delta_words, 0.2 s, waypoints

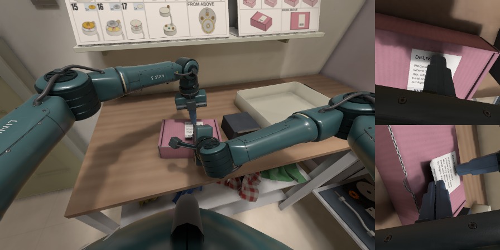R 29 372 335, -15 57 81, -1 -82 57, 0. L 25 375 431, 14 99 -4, 99 -14 3, 0. Base. Head 0 43. Camera 469, 0 68 73, 100 0 0

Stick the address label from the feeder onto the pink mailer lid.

R left 1 up 1 tipaway 0 L down 2 near 18 tipaway 0 open 4 B500500500
